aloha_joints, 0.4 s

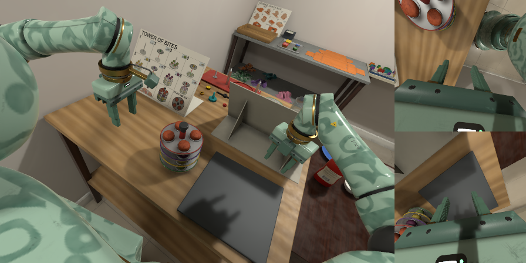R joints 112 59 -94 90 -124 119 21, 525 -375 176, 0 0 -100, -51 -86 0, 52. L joints 110 26 -74 110 155 -134 -140, 413 81 250, 1 0 -100, -99 13 -2, 52. Torso joints 275. Base. Camera 98 -188 605, 70 13 -70, 34 -93 16
[1.918, 0.457, -1.286, 1.921, 2.700, -2.338, -2.452, 0.48, 1.952, 1.037, -1.636, 1.563, -2.167, 2.073, 0.360, 0.47, 0.275, 0.000, 0.000, 0.000]

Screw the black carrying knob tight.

[1.926, 0.482, -1.287, 1.949, 2.728, -2.342, -2.440, 0.48, 1.953, 1.036, -1.636, 1.564, -2.169, 2.075, 0.360, 0.47, 0.275, 0.000, 0.000, 0.000]
